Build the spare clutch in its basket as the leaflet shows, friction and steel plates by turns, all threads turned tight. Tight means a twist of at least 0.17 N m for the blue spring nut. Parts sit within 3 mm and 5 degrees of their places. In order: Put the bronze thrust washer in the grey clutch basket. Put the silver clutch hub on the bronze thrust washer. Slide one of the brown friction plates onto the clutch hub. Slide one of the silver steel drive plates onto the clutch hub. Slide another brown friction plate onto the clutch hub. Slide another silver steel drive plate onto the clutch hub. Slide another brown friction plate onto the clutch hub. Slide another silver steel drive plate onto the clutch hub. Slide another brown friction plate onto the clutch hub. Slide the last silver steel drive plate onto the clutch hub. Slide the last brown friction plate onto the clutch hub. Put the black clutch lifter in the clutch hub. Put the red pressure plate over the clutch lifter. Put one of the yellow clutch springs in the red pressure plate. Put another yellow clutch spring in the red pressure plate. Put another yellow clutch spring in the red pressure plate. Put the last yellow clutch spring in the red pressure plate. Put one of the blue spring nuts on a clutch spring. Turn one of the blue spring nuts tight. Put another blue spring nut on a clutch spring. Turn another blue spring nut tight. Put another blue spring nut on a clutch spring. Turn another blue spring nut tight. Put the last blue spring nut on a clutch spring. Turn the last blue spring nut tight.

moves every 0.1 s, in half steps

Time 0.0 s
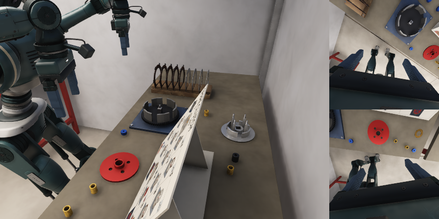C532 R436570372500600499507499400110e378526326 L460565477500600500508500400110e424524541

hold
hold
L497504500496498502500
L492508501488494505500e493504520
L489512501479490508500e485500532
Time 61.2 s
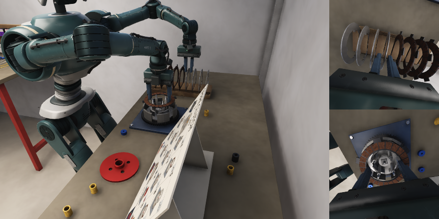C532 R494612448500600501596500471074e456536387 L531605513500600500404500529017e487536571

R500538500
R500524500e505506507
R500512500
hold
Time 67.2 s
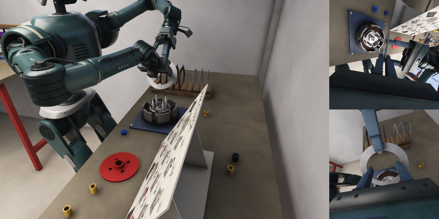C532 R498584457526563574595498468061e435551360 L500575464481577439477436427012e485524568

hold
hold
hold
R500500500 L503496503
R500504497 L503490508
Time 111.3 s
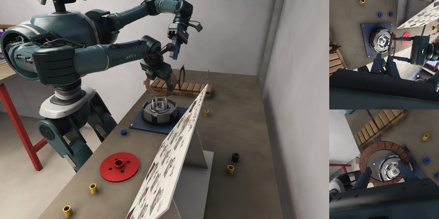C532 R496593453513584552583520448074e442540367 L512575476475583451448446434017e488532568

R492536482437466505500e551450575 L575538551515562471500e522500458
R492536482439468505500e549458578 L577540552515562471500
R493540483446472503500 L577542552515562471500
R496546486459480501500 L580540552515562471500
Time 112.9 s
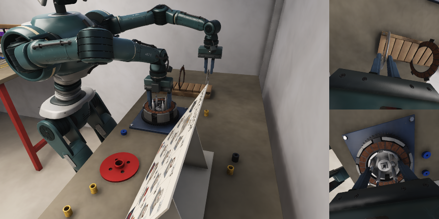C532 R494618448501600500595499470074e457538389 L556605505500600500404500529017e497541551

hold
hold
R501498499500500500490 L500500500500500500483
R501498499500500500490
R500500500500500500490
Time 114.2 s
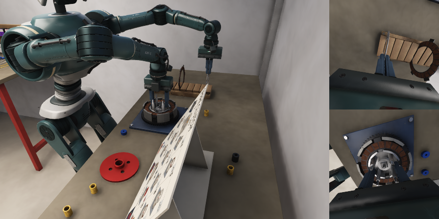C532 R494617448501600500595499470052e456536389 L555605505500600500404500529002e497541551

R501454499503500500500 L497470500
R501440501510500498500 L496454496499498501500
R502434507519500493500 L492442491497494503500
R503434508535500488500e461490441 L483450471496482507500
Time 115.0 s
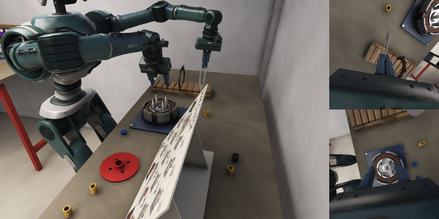C532 R496591452516587546595499469052e441537367 L546593490486598489401485495002e497537546

R505446512556500482500 L423488424483434531500e497500516
R505456510544502486500 L414474440483434531500e488496543
R502470507529502491500 L405464453483434531500e482488559
R502482504517500493500 L400456459483434531500
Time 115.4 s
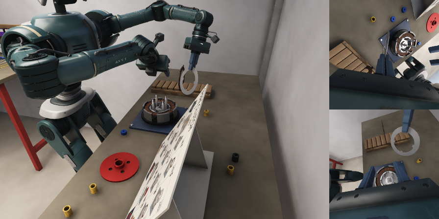C532 R497582453525566571595499468052e433546359 L527588476475591468420462453002e495536553

L400454462483432531500
L406454462485436529500
L413458466485440529500e471482551
L429464472487450523500
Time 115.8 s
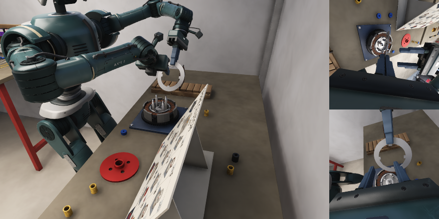C532 R497581453525563573595499468052e432547358 L507579467477581446460442430002e489532565

L449474482491466516500
L472486489495482509500
L490496496496492504500
L500498500499498501500
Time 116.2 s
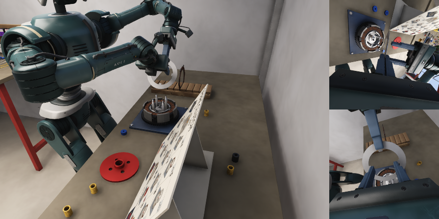C532 R497581453525563573595499468052e432547358 L500575464481577439477436427002e487531569

hold
L500500500
R500502503501500501500
R502506507
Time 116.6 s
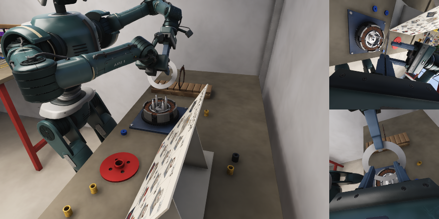C532 R497581454525563573595499468052e432547358 L500575464481577439477436427002e487531569

R504510511500498500500
R504512514
R504512514
R504510511
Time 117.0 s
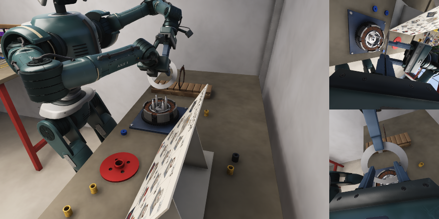C532 R497583456524563573595499469052e435548360 L500575464481577439477436427002e487531569

R502506507
hold
hold
hold
R501500499500500500513
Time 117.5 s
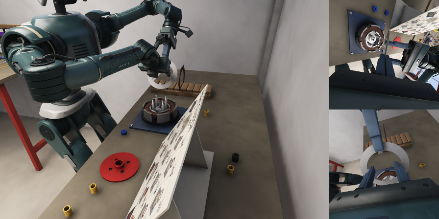C532 R498584457524563573595499469052e435549360 L500575464481577439477436427002e487531569

hold
hold
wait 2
L500500500500500500515
hold
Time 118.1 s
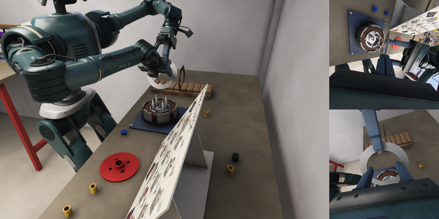C532 R498584457524563573595499469061e435549360 L500575464481577439477436427005e487531569

hold
hold
R500500497 L502496504
R498504496 L504488511
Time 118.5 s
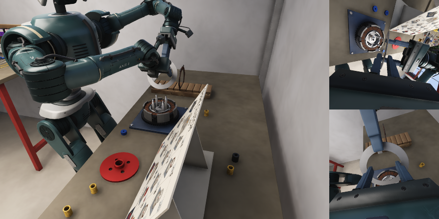C532 R498584457524563573595499469061e435549360 L500575465481577439477436427017e487531569

R498512493495500503500 L507482522501508496500
R496520489485500505500 L512484535505518491500
R496528486471500509500 L517494547508534485500
R493538483456500514500 L520510555511550478500e501502499
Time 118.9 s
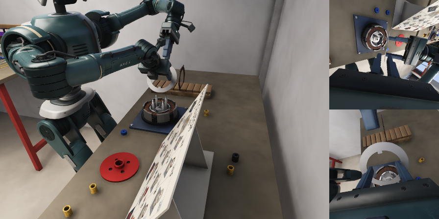C532 R497589455522572566595499469061e437546362 L503572472478580444463440429017e486531571

R492542482444498518500e546436551 L523526558514560472500e504500493
R490542481439498521500e552434568 L523532558515564471500
R492540479436498521500 L525534559517566469500
R493540481440500519500 L526534561517568469500
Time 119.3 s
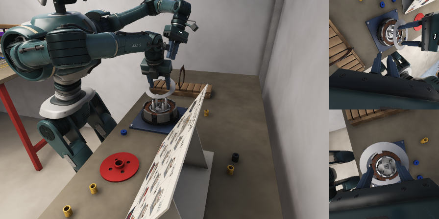C532 R495598451509596528596500470061e448533375 L508578485475590465423459450017e487532570

R493544483451500516500 L528532559517568469500
R495550488464498511500 L529532558517566469500
R495554493478498507500e524508540 L529532558517566469500e496496504
R497556497e515520519 L530532559517566469500
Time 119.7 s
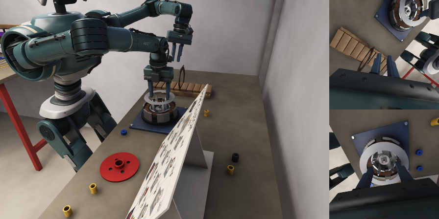C532 R494609448500600500596500471061e455532388 L514586498484598487402483492017e487533570

R499548499e509522505 L533532559514560472500
R499538499e506518502 L533534562511548478500
R499524501 L530540559508532485500
R500514503 L526544549504516493500
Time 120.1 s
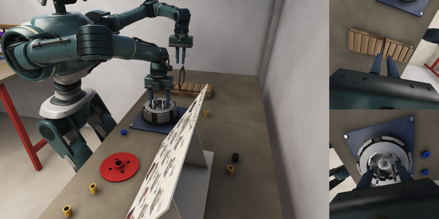C532 R494617448499600500596501471061e457536389 L521593511498600499404499527017e484535576

L518544534501506496500
L509542516
L502534504
L500524500
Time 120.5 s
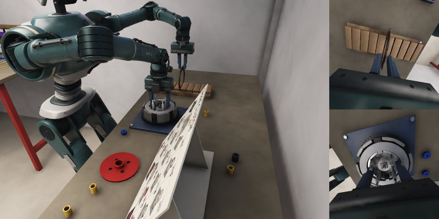C532 R494618448499600500596501471061e457537389 L523602515500600500404500529017e483539578

L500514500
hold
hold
hold
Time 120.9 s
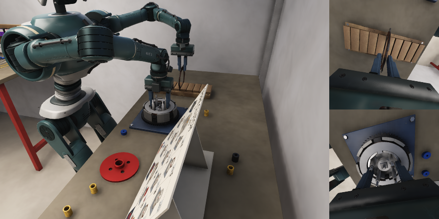C532 R494618448499600500596501471061e457537389 L523604515500600500404500529017e483540578

R500500500500500500490 L499498499500500500483
hold
R500500500500500500496 L500500500
hold
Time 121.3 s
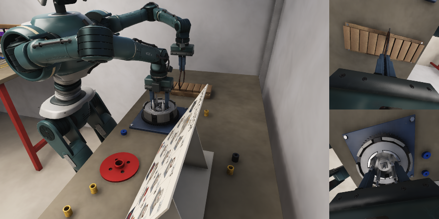C532 R494618448499600500596500471052e457537389 L523604515500600500404500529004e483540578

R500494500
R500484500 L500500500
R500466500501502501500 L498498496504500498500
R500446500503502500500 L495498493510500498500
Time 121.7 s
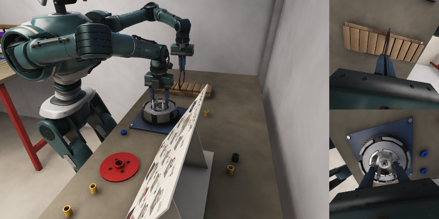C532 R494613448499600500595501470052e456535389 L523604515500600501404500529004e483540578

R501434501513508498500 L493494486514500496500
R500434506525516498500e471482458 L492490479518500495500
R502438507540522498500e463494443 L491478474518500495500
R504442511554530497500e453514426 L491462476514500496500
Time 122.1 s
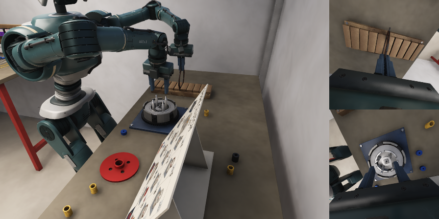C532 R495599450503597523591507459052e450531380 L522601512504599515404500529004e487537572

R504444514562534496500 L490450478504494501500
R505444515562536496500 L487448478498484506500
R507446514559534496500 L481454470491470510500e503478484
R506448511556532497500 L476462455485454516500e506484481
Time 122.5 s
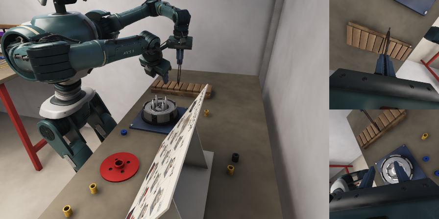C532 R496587453516578561579527444052e439539365 L518591506496599511401495512003e488532568

R506458508545526497500 L468472442480444522500e507494483
R503472505531518498500 L465478437479438524500e506500487
R502484504517510499500 L466478435479436524500e504502493
L468476434477436525500e503504497
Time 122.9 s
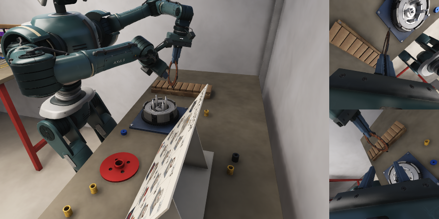C532 R497581453525564573572538442052e432544358 L511586492478597489408476469003e489532565

R500498500503500500500 L470476434477436525500e500504503
L470476434479436524500
L470476434479436524500
L472474435477436525500
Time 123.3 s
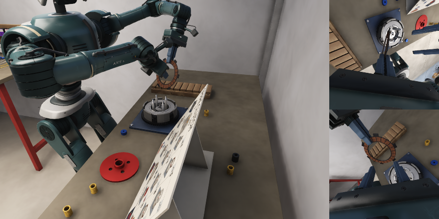C532 R497581453525563573572538442052e432544358 L505580477473588462437454437003e489533566

L475474438479440524500
L477478442480444522500e491494513
L481482452484454518500
L488486468488468513500
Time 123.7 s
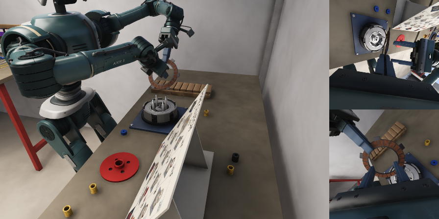C532 R496581453525563573572538442052e432544358 L501576466479578441472438427003e488532569

L495492482493482507500
hold
hold
L499500501500500500500
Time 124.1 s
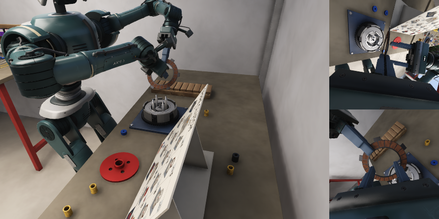C532 R497581453525563573572538442052e432544358 L500575464481577439477436427003e487532569

hold
hold
R503504505499498499500
R505508510
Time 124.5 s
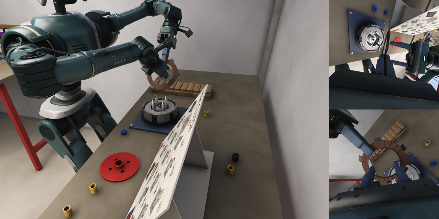C532 R497581454525563573573537443052e432544359 L500575464481577439477436427003e487532569

R507512514500496497500
R508512515498496496500
R505510512
R503508508
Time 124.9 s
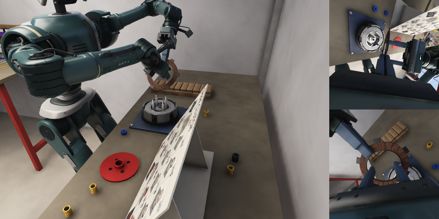C532 R498584457525564573575535444052e435545360 L500575465481577439477436427003e487532569

hold
hold
hold
R497500500501500501526
R497500500503500500500
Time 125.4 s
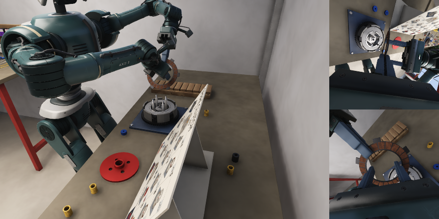C532 R498584457524563574575536444060e435546361 L500575465481577439477436427003e487532569

hold
hold
hold
hold
L501500499500500500514
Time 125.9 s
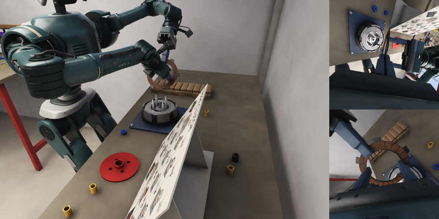C532 R498584457525563574575536444074e435546360 L500575465480577439477436427003e487532569

hold
hold
hold
L500500503
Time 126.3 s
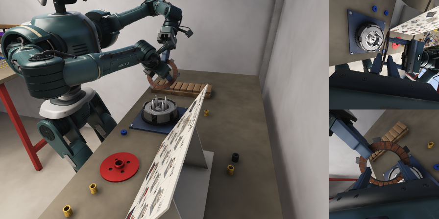C532 R498584457525563574575536444074e435546360 L500575464481577439477436427017e487532569

R500502497 L502492507
R500508494497500500500 L504486517501500499500
R496516489489494501500 L507488538508506494500
R493524486477488501500 L509498559516514491500
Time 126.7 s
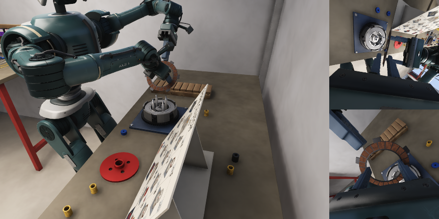C532 R498587455522567571576533445074e435546361 L501573470481580443473440425017e486532571

R492534485460480502500e529464528 L511518582526522483500e483494522
R491540486448472505500e542450546 L510538597537530477500e483490519
R491540484439468505500e549448559 L509550607542534473500e484492518
R492538479437468505500e549452568 L509556607545536473500e486496519
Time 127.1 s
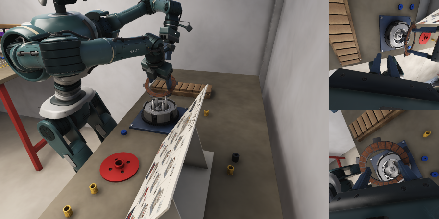C532 R496595452508590542586515452074e443538369 L503582491486594470448467421017e482531576

R494538479438468504500e550456573 L511558608544534475500e483502522
R493538481442470505500e544466574 L512556607540532476500
R495542485454476504500e536482564 L509550599530524481500
R496550489468482503500e528500549 L508544585520516486500
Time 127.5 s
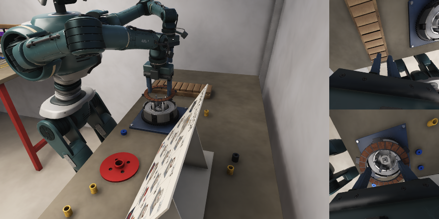C532 R494604449500600506594502467074e453531384 L505593513498600496429496429017e478533582

R498556493483490501500 L505532561511508494500
R497558497493496499500 L502520537504502498500
R497550500 L501508517
R500536500
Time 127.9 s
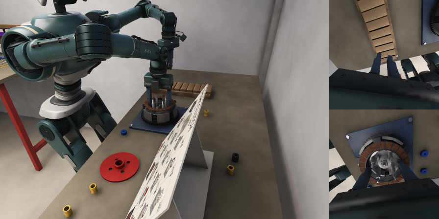C532 R494616448500600500595500470074e456535389 L506597520500600500428500431017e473537588

R500522500 L500500500
R500512500
hold
hold
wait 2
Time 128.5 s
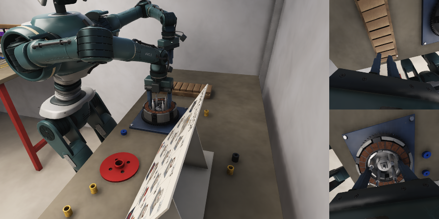C532 R494618448500600500595500470074e457537389 L506597520500600500428500431017e473536588

R500498500500500500490 L500500500500500500527
R500498500500500500490
R500500500500500500490
R500500500500500500488
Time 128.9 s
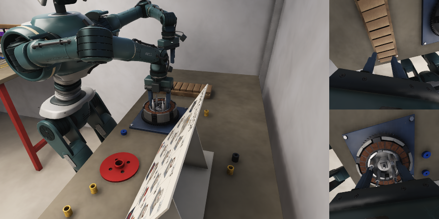C532 R494618448500600500595500470064e457537389 L506597520500600500428500431044e473536588

hold
hold
hold
hold
L500500497
